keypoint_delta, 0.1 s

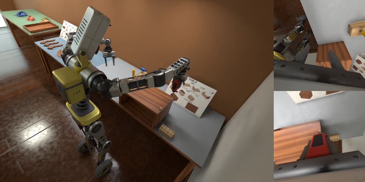R 373 674 858, 1 100 0, 78 -1 -63, 42. L -188 739 1188, 13 94 -32, 93 0 36, 60. Base. Camera 1780, 6 66 75, 100 -9 0

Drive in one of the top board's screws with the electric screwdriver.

R502512500507500496489502506 L502501501499499499499499499 B500500500
